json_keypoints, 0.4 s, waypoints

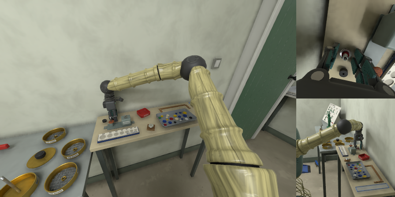R 758 -32 18, 1 0 -100, -99 12 -1, 46. Camera 134 -36 464, 82 -35 -46, -39 -92 0
{"arm": {"points": [757.6, -32.2, 138.1, 791.4, -36.1, 18.3, 725.4, -27.9, 17.9]}}

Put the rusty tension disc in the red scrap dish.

{"arm": {"points": [757.0, -32.1, 168.3, 791.1, -35.8, 48.5, 725.1, -27.6, 48.0]}}
